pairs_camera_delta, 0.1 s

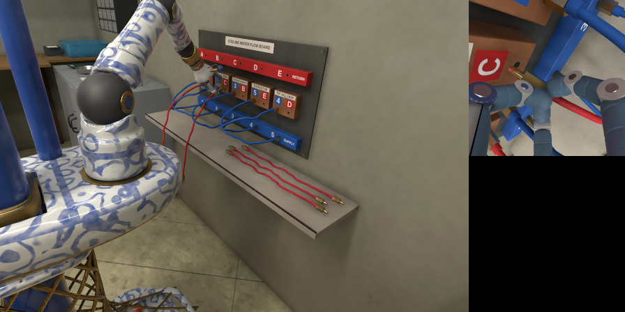R -81 -294 1265, 46 53 71, -66 74 -13, 2, tips 0 -4 127, 12 1 136, -11 0 136. Base. Camera 1314, 4 -89 -46

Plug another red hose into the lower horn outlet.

position x=+0 y=+3 z=+0 rotation rx=-1.2 ry=-1.0 rz=+0.7 grip=-2 thumb thumb_x=+0 thumb_y=-2 thumb_z=+2 index index_x=-15 index_y=-3 index_z=-10 middle middle_x=+15 middle_y=-3 middle_z=-10
